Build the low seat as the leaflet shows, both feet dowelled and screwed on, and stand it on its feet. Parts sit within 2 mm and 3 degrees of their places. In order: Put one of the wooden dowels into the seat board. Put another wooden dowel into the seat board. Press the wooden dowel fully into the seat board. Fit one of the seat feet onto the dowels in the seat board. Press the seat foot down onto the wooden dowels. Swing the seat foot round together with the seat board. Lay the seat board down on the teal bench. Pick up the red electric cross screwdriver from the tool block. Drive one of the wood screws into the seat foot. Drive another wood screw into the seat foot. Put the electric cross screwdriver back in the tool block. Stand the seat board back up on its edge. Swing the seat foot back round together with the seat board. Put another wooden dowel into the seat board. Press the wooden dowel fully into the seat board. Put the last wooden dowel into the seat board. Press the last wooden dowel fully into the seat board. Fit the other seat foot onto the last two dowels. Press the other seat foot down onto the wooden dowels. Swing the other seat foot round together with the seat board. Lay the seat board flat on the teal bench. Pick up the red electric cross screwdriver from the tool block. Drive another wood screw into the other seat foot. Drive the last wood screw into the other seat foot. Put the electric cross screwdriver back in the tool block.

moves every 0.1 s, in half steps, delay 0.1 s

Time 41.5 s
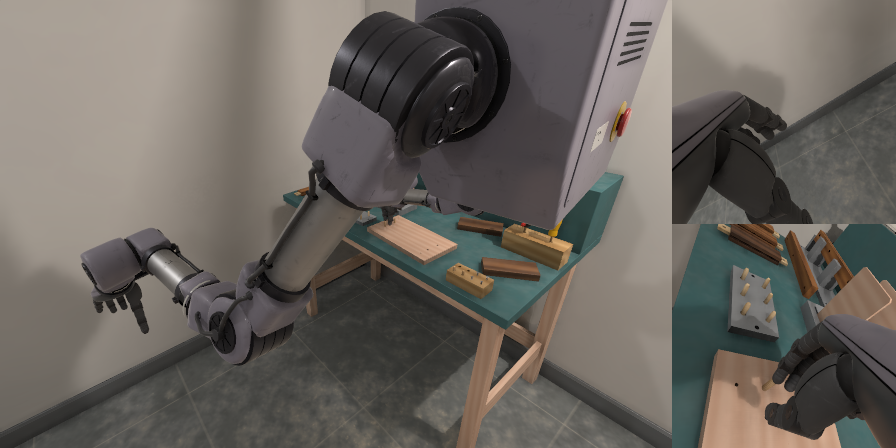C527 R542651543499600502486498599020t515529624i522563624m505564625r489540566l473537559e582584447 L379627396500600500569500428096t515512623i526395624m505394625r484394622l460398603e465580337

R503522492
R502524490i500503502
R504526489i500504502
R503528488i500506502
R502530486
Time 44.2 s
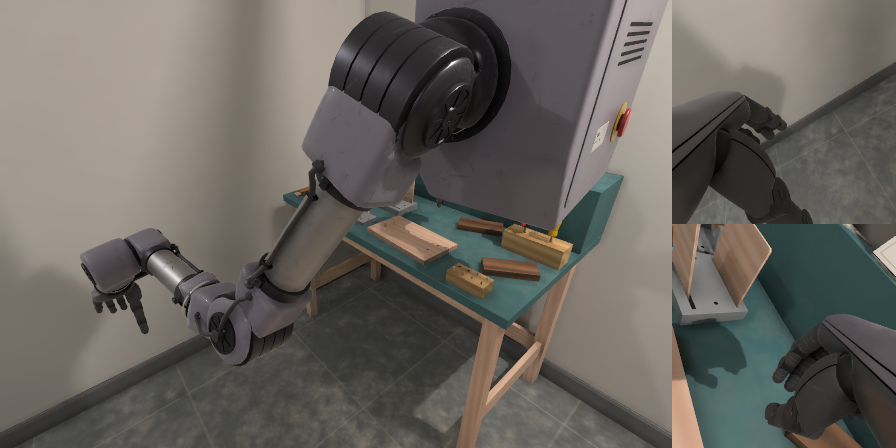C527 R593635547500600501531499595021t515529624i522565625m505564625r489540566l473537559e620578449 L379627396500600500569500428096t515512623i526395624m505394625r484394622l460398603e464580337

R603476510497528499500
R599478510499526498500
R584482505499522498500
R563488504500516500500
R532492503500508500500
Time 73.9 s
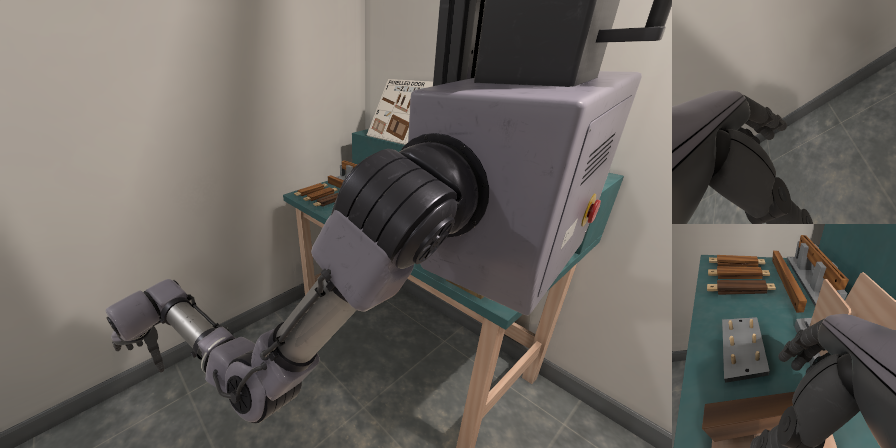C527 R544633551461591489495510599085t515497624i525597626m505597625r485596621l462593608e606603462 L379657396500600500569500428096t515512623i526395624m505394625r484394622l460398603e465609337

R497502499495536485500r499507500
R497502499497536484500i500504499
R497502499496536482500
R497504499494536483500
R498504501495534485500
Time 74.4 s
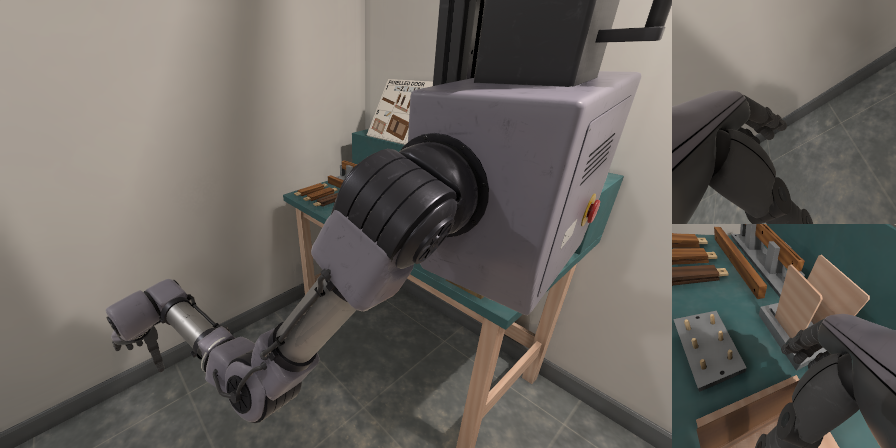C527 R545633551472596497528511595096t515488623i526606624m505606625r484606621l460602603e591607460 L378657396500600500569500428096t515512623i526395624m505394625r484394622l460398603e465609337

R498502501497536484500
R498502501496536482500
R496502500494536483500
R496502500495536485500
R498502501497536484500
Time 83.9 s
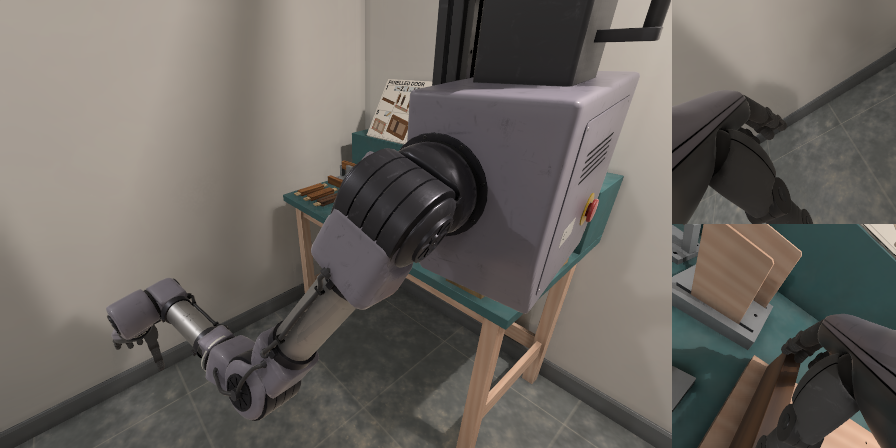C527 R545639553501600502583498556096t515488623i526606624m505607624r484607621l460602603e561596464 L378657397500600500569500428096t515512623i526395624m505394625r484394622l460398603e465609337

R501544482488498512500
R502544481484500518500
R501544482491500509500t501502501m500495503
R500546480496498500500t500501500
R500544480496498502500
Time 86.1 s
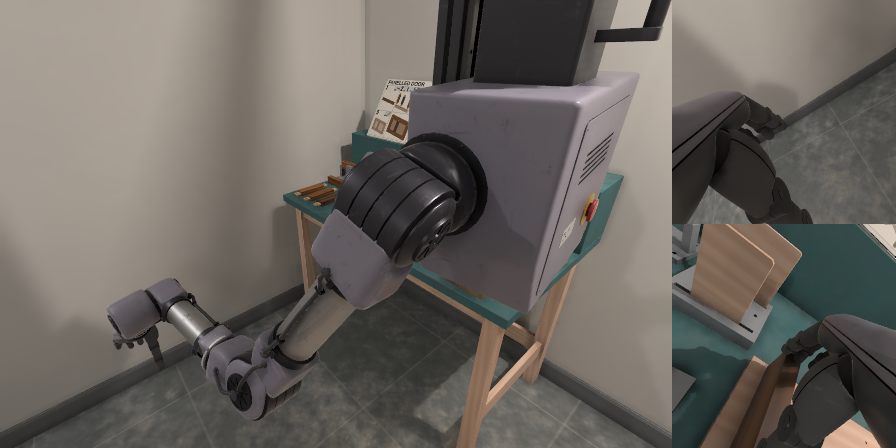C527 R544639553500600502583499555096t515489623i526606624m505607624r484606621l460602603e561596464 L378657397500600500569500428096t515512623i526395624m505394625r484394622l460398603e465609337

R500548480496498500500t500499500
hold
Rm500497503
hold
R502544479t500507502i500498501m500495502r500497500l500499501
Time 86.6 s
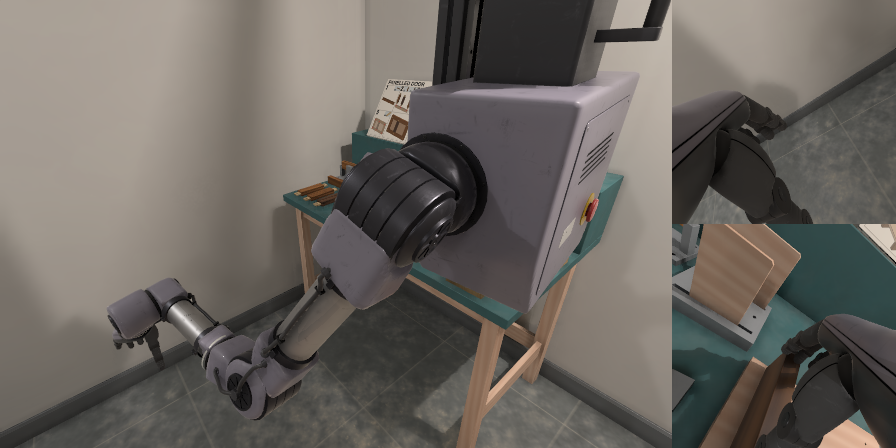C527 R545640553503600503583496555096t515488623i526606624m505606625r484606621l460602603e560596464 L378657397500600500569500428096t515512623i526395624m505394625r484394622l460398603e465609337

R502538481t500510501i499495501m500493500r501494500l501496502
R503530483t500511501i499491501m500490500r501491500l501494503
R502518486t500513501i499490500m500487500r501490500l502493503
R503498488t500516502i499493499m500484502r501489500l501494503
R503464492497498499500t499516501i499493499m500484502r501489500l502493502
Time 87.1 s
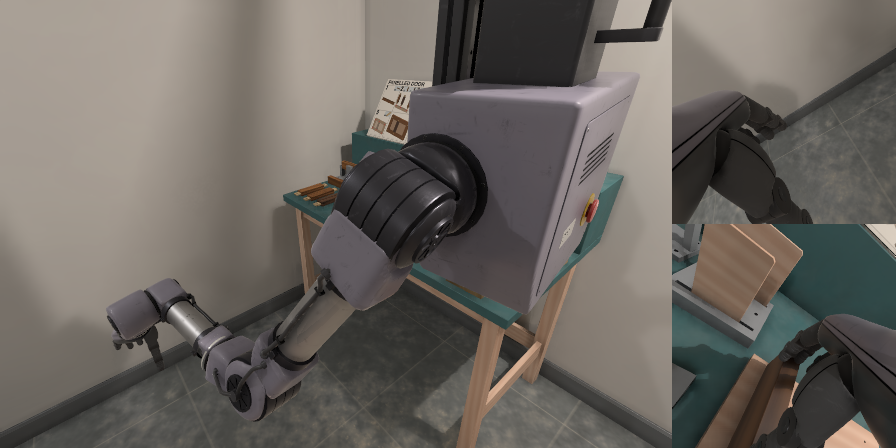C527 R544639552501600501583499556088t516495624i525595626m505602624r485596621l462592608e561596464 L378657396500600500569500428096t515512623i526395624m505394625r484394622l460398603e464610337

R498438496498494496500t499513500i499491500m500488501r501489500l502492501
R488450499499486487500t500511500i499490500m500490500r501489500l502491501
R482486495496478478500t500506500i499489500m500490500r501490500l501495500
R479514488494472472500t500504500i500495500m500490500r500495500l501496500
R481518487494472472500t500503500i500495500m500495500r500496500l501496500
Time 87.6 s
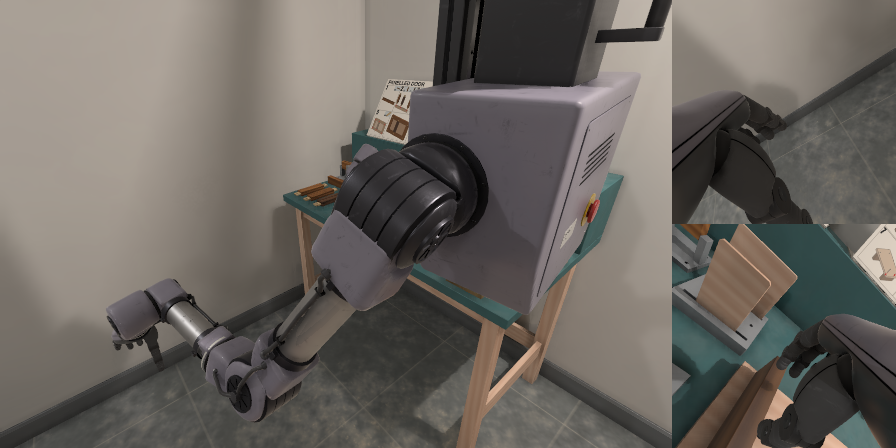C527 R543631551509600499577493563055t515513624i524582625m505584625r486580622l465582610e559595463 L379657396500600500569500428096t515512623i526395624m505394625r484394622l460398603e464609337

R482516489495472474500t500503500i500496500m500496500l501496500
R482516490495472474500t500499500i500499500m500499500
R480518489495472474500t501522495i499489498m500492498
R480516489496472473500t500501500i500499500m500499500
R482516489496472473500t500509499i500495500m500497500
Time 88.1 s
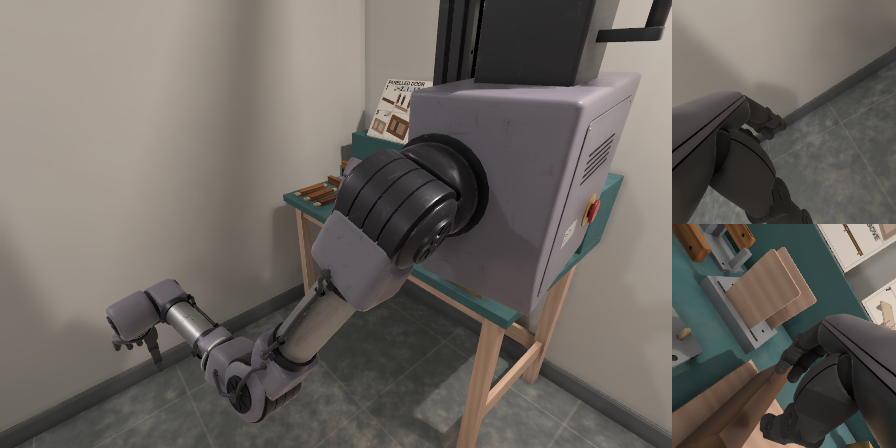C527 R539634548533594499555481581043t515518624i523576625m505576625r487576622l466577609e554596459 L378657396500600500569500428096t515512623i526395624m505394625r484394622l460398603e465609337

R481518487495472474500t500491502i500505501m500503501
R481518487495474474500
R482516489495474474500
R483516488495472474500i500501500
R483518488495472476500
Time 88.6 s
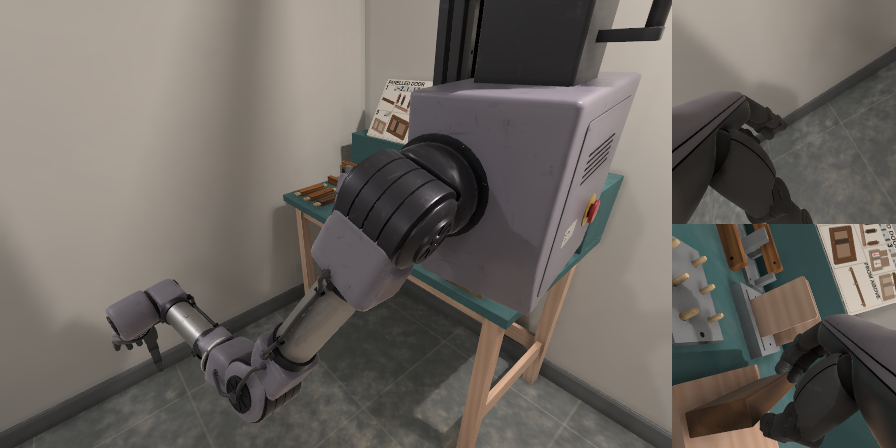C527 R535638545556583507526475593043t515518625i523576625m505576625r487576622l466577609e551598454 L378657396500600500569500428096t515512623i526395624m505394625r484394622l460398603e465609337

R483518486496472473500t500499500
R481518487496472473500
R481518487495472474500
R483518488495472474500
R486516489495472474500
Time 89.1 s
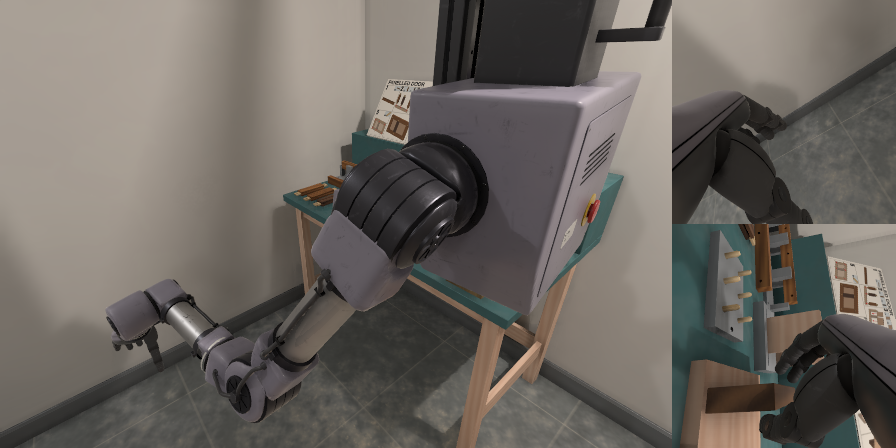C527 R531642542571568519496477597044t515517625i523576625m505576625r487576622l466577609e550602449 L378657396500600500569500428096t515512623i526395624m505394625r484394622l460398603e465609337

R485518487495472474500
R484518485495472474500
R484518485496472473500
R485516487496472473500
R485516487495474474500
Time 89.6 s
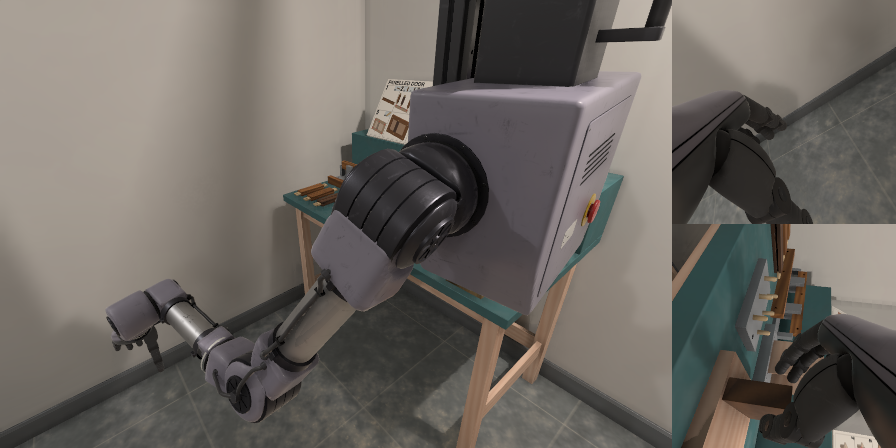C527 R527645539578551536467485593044t515517625i523576625m505576625r487576622l466577609e552606443 L378657396500600500569500428096t515512623i526395624m505394625r484394622l460398603e465609337

R485516487495474476500
R485518487495474476500
R489514490496476478500
R492510493497482484500
hold
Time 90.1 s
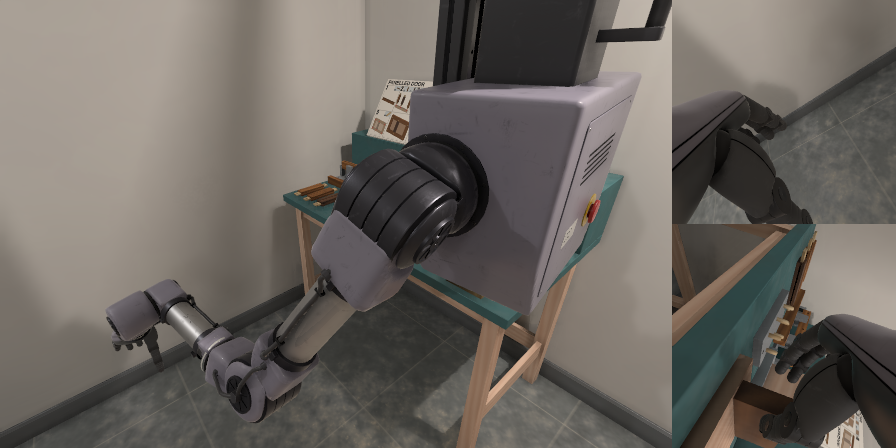C527 R523649537578535551446499584044t515517625i523576625m505576625r487576622l466577609e554609438 L379657396500600500569500428096t515512623i526395624m505394625r484394622l460398603e464609337

R499504498499498498500
hold
hold
R512504508t500503500i500498500m500498500r500498500l500499500
R525510515t500505500m500499500r500496500l501496500
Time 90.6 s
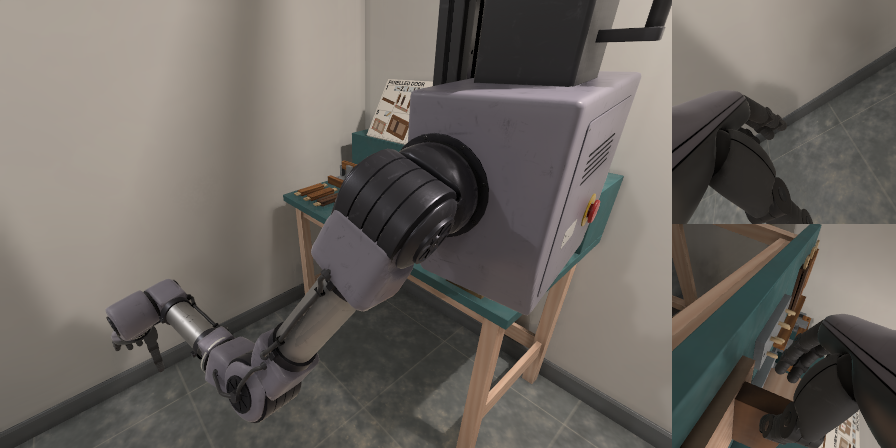C527 R523649536578534553444500583044t515517625i523576625m505576625r487576622l466577609e555610437 L378657396500600500569500428096t515512623i526395624m505394625r484394622l460398603e465609337

R533514520t501522495i499489498m500494498
R531512519t500502500i500498500m500498500r500498500l500498500
R525510515t501511497i500494499m500496499l500499500
R519508513t500491502i500503501m500501501
R519510513t500493501
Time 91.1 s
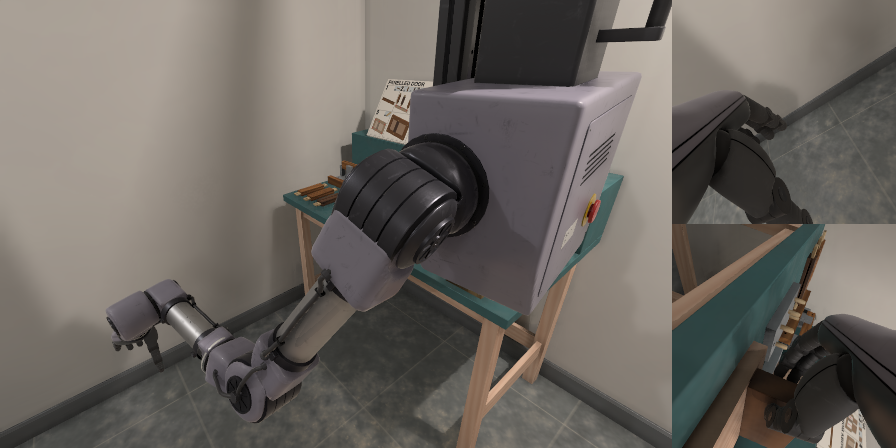C527 R530652541578534553444500583027t516529623i522569625m505571625r487573622l466573609e559611440 L379657396500600500569500428096t515512623i526395624m505394625r484394622l460398603e465609337

R517508512t499491502
R510506507t499497500
hold
Rt500501500
hold
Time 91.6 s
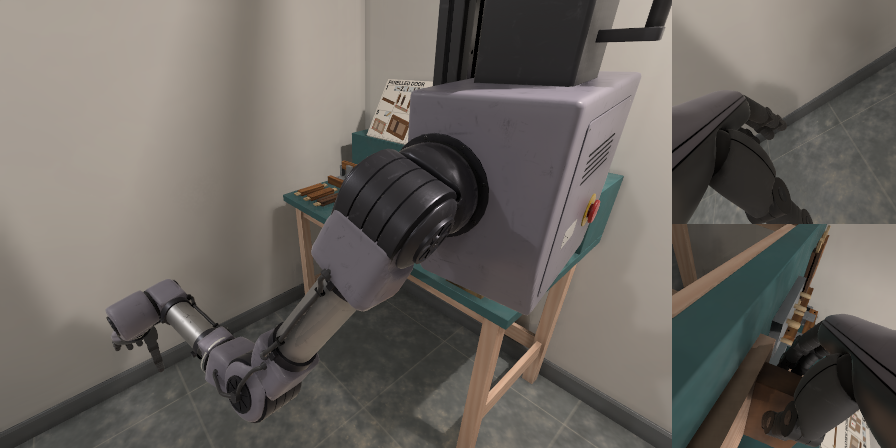C527 R533653543578534553444500583036t515521624i523572625m505573625r487573622l466573609e561611441 L378657396500600500569500428096t515512623i526395624m505394625r484394622l460398603e465609337

Rt500502500i500498500m500498500r500499500l500499500
Rt500505500i500495500m500495500r500495500l501496500
Rt500506500
Ri500495500m500495500r500495500l501495500
Rt500505500i500495500m500495500r500495500l501495500
Rt500505500i500495500m500495500r500495500l501495500
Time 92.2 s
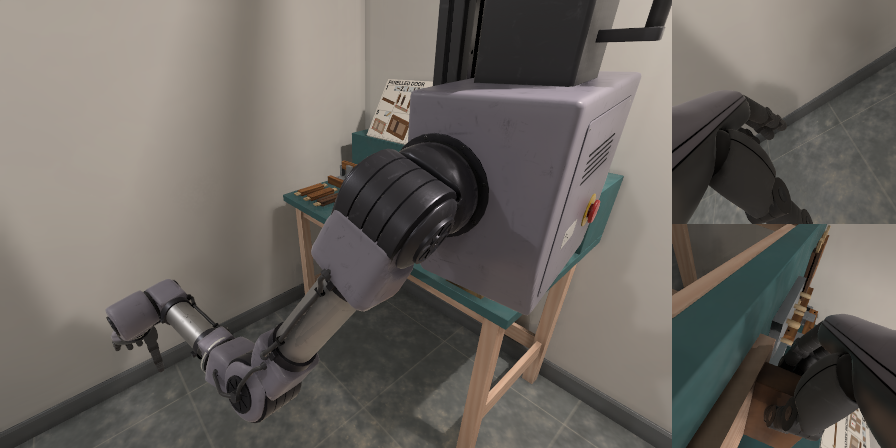C527 R533653543578534553444500583024t515527625i522566625m505567625r487567622l467568610e561611441 L378657396500600500569500428096t515512623i526395624m505394625r484394622l460398603e465609337

Rt500505500i500499500m500495500r500495500l501495500
Rt501510497i500494498m500497499r500499500l501494500
R502500499t504531487i499483494m500492496r500496499
Rt507547472i498473488m500487493r501493497l500496499
Rt508551467i498471486m500485492r501491497l500495499
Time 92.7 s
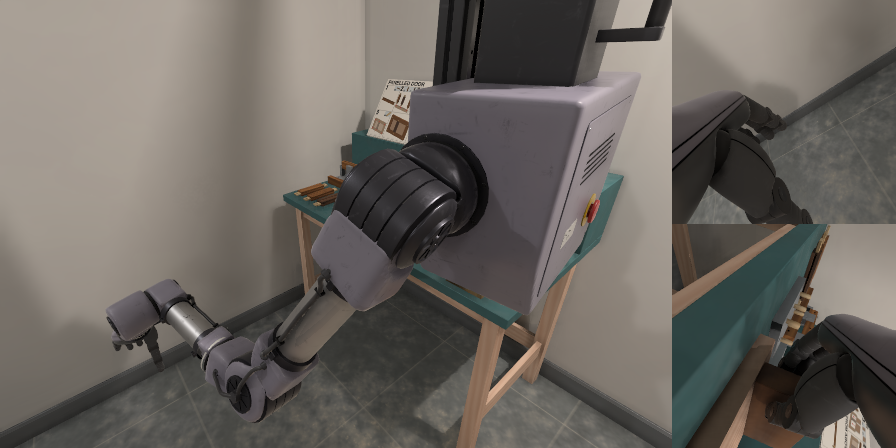C527 R533653543578534553444500583018t515531624i522564625m505564625r488564622l469562610e561611441 L378657396500600500569500428096t515512623i526395624m505394625r484394622l460398603e465609337

Ri497470486m500483493l500495499
Rl500496499
Rl500496499
Rl500496499
R500498500501500502500
R503488503497500508500
R507476506493500514500
R513462509488502521500
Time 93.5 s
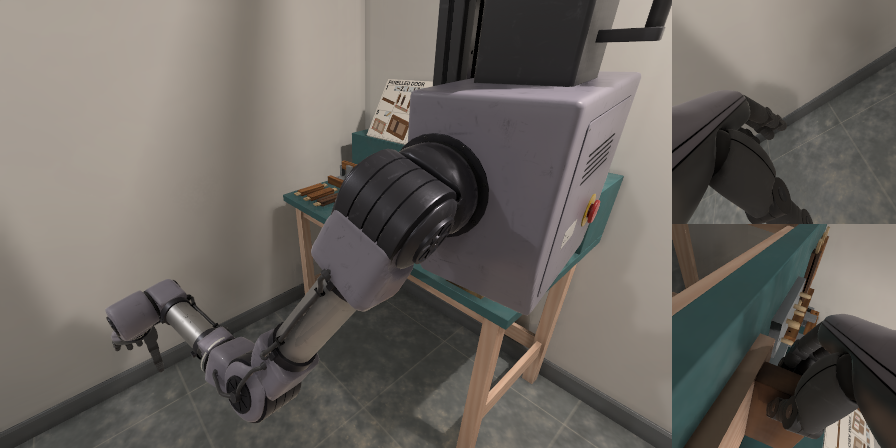C527 R533653543576538552443500582017t515532624i522564625m505564625r488564622l469562609e562612440 L378657396500600500569500428096t515512623i526395624m505394625r484394622l460398603e465609337

R517454514484502527500
R521450517481500531500
R523450516481500531500
R523452516481502531500m500483492l499496499
R526454519481502531500t508549468l499497499
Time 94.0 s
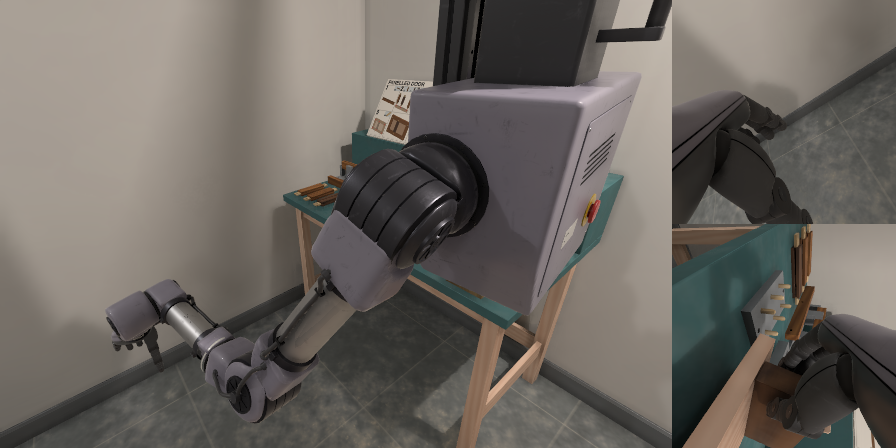C527 R538643546564563544443500582017t515532624i522564625m505564625r488564622l469562609e568614440 L379657396500600500569500428096t515512623i526395624m505394625r484394622l460398603e464609337

R530456522481502531500l499497499
R531460523481500531500l499497500
R531464523481500531500l499498500
R534464526479502532500l499498500
R537466527480502529500l499496499
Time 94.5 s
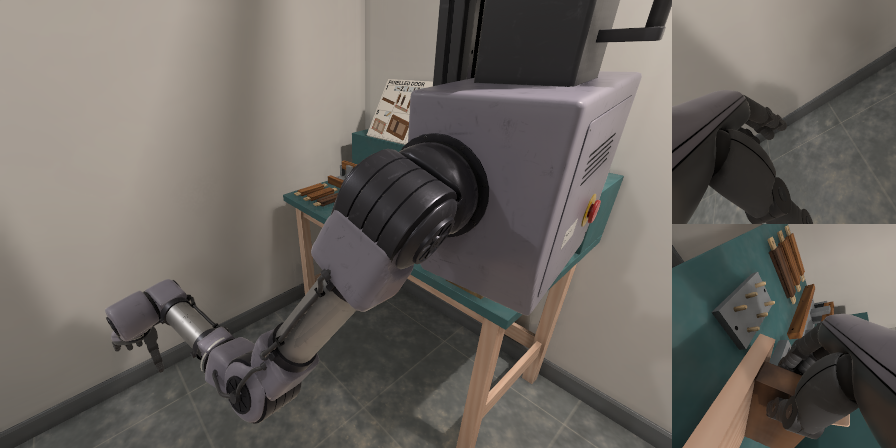C527 R545634550544585531443499582017t515532624i522564625m505564625r488564622l469562609e578612449 L378657396500600500569500428096t515512623i526395624m505394625r484394622l460398603e464609337

R537470527481500531500l499496499
R539474528479500532500l499497499
R540478530479500532500l499498500
R542480529478502530500l499498500
R543482531479502532500l499498500
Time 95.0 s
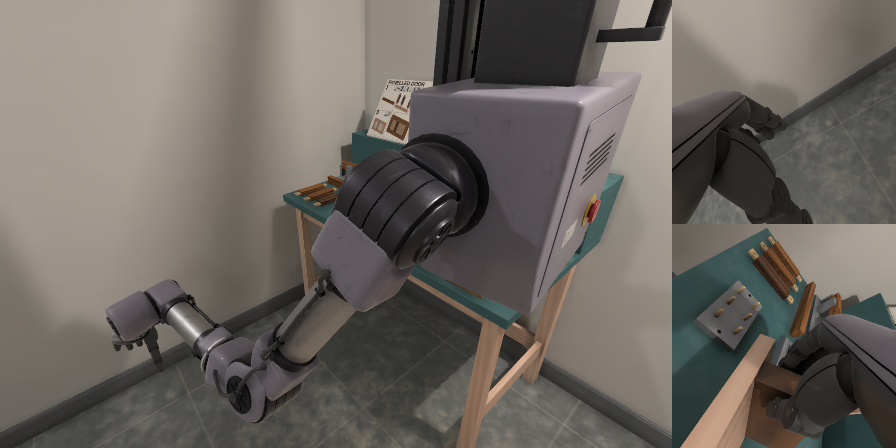C527 R554629557520597514443500582017t515532624i522564625m505564625r488564622l469562609e596604462 L379657396500600500569500428096t515512623i526395624m505394625r484394622l460398603e464609337

R543486531479500532500i497469485l499497499
R543490531481500531500l499497499
R545494532479500532500l499497500
R545498532479502532500l499499500
R545502532478502530500l499498500
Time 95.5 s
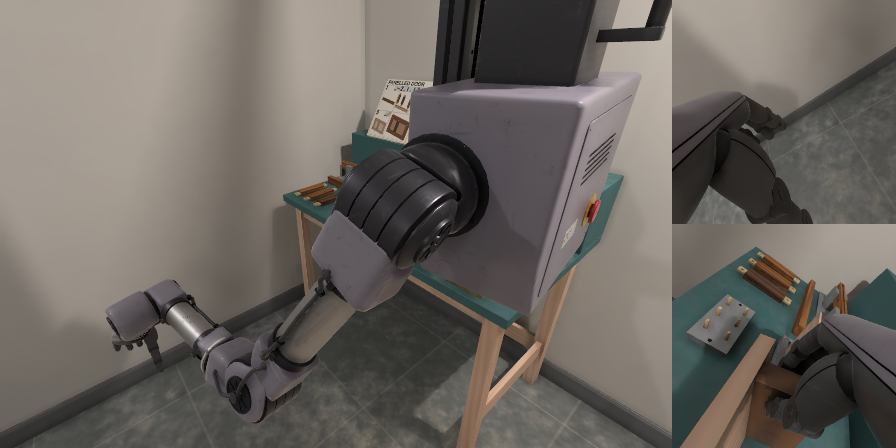C527 R564627563493600496443499582017t515532624i522564625m505564625r488564622l469562609e613592472 L379657396500600500569500428096t515512623i526395624m505394625r484394622l460398603e465609337

R543506531480500529500t509549468l499497500
R538508529482500528500l499497500
R533508524485502525500l499497499
R527506521487502519500l499496499
R520504515489500514500l499497499
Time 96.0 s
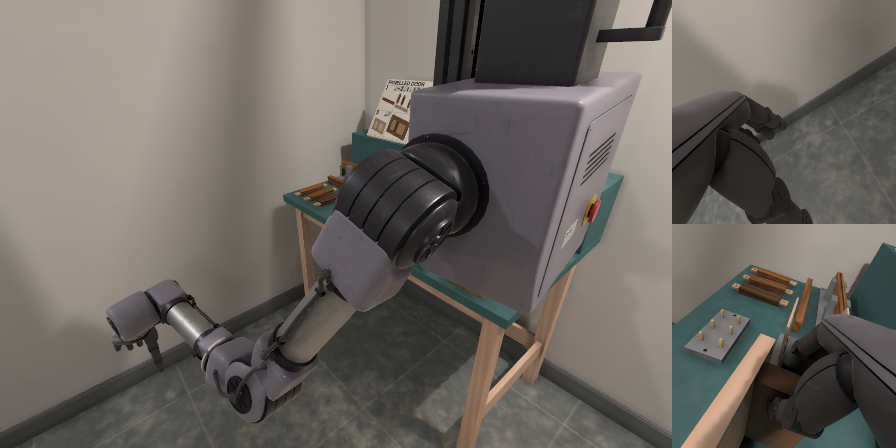C527 R573629570469593480444499583017t515532624i522564625m505564625r488564622l469561609e614582479 L379657396500600500569500428096t515512623i526395624m505394625r484394622l460398603e465609337

R509502509494500507500l498498500
Rl498498500
Rl498498500
Rl498498500
R500502500498500501500t506540479i498476490m500487494r500494498l499498500
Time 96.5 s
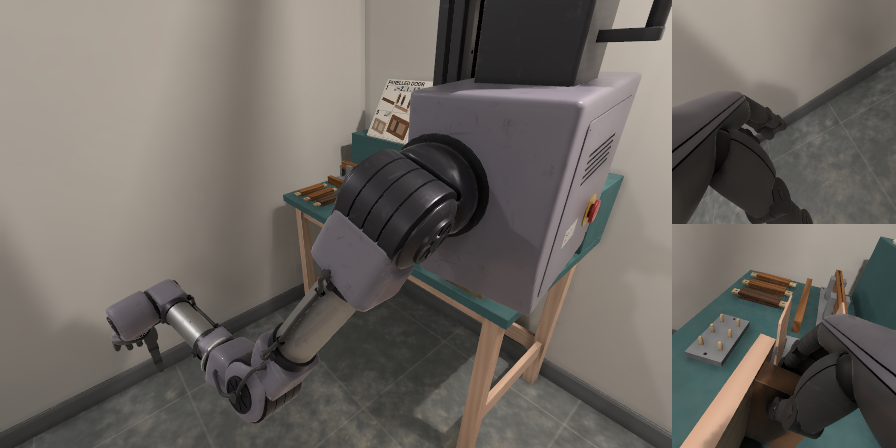C527 R575629571465591477444499583017t515532624i522564625m505564625r488564622l469561609e610578482 L379657396500600500569500428096t515512623i526395624m505394625r484394622l460398603e465609337

Rt502515496i499492498m500496499r500498499l500499500
Rt500499500i500501500m500501500r500501500l500501500
hold
Ri500501500m500501500r500501500l500502500
Rt500500499i500501500m500501500r500501500
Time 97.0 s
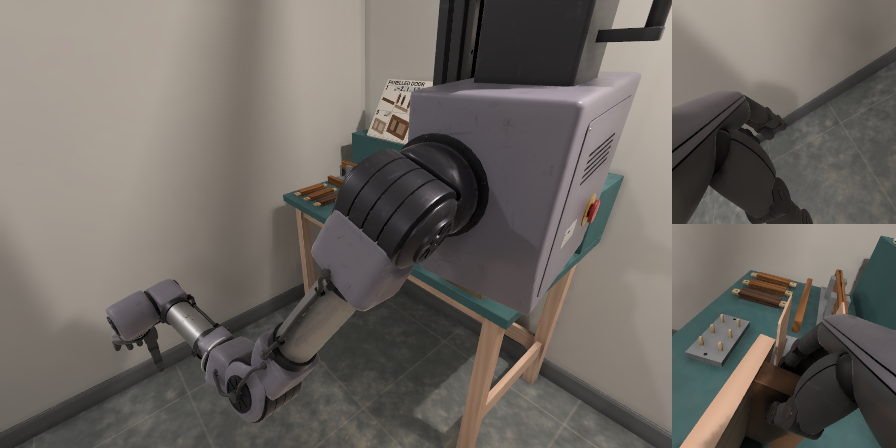C527 R575629571464590477444499583021t515529624i522565626m505565625r488565622l469562609e610577483 L378657396500600500569500428096t515512623i526395624m505394625r484394622l460398603e465609337

Rt500498500i500503500m500503500r500503500l499503500
Rt500493500i501506500m500507500r499506500l499507500
Rt500490500i501509500m500509500r499509500l498510500
Rt500491500i501509500m500509500r499510500l498510500
Ri500505500m500505500r499506500
Rt500498500i500501500m500501500r500501500
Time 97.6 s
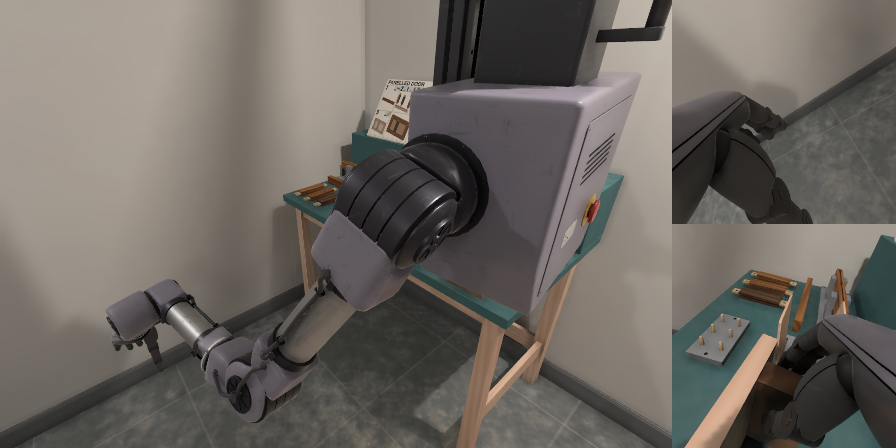C527 R575629571464590476444499583040t515520624i523575626m505575626r487574622l467573609e610577483 L378657396500600500569500428096t515512623i526395624m505394625r484394622l460398603e465609337

Rr500499500
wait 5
R500498500
R504488505
R510474507
R516458510
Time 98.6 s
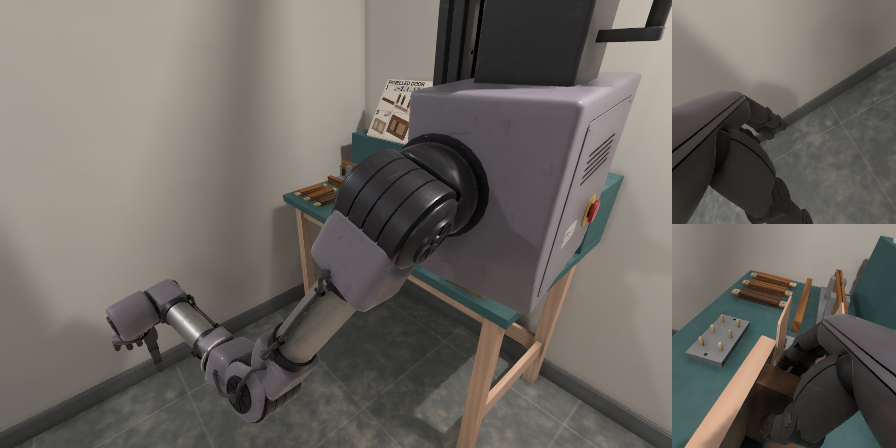C527 R575628571464590476444499583043t515518624i523576626m505576625r487576622l466576609e610577483 L378657396500600500569500428096t515512623i526395624m505394625r484394622l460398603e465609337

R520452511501504497500
R518448505504514494500
R510454493505524491500
R500462480507532490500
R494470477508536490500
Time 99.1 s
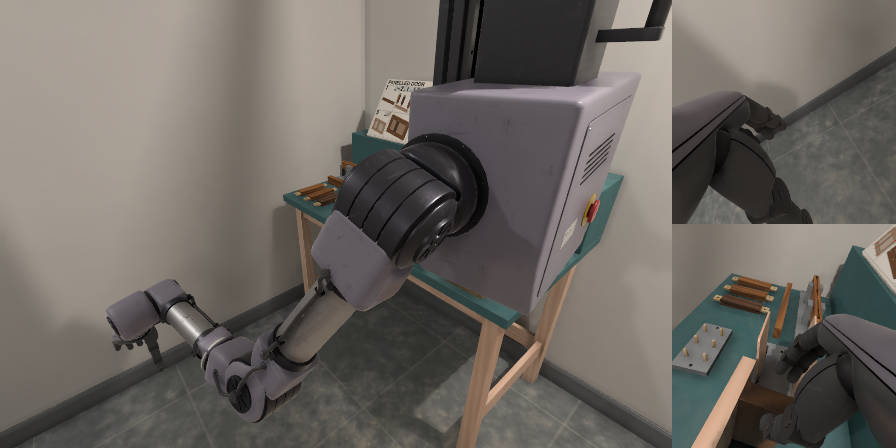C527 R579616572467593483454500589043t515518624i523576626m505576625r487576622l466576609e619576480 L379657396500600500569500428096t515512623i526395624m505394625r484394622l460398603e464609337

R491478476508536488500
R491484476508536490500
R492490477510536489500
R491496476508536488500
R492498477508536488500
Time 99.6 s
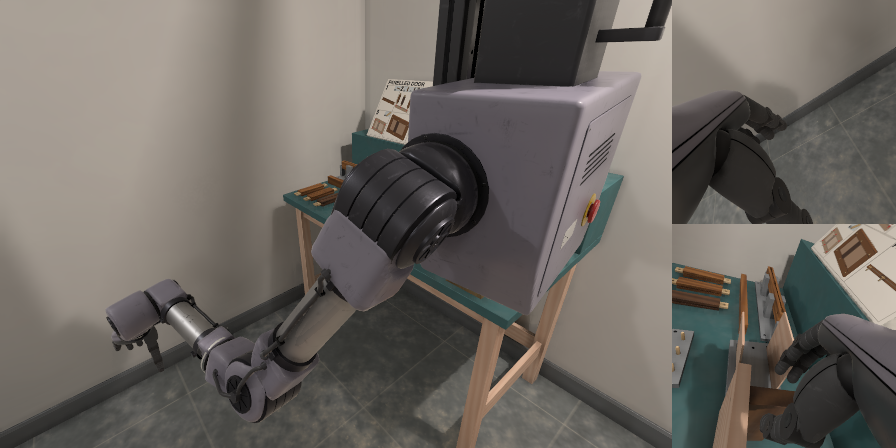C527 R578611567475597501485495599043t515518624i523576626m505576625r487576622l466576609e634578472 L379657396500600500569500428096t515512623i526395624m505394625r484394622l460398603e464609337

R490498478508536490500
R492498477509538487500
R492500477509538487500
R491500480508536488500
R493500479508536488500
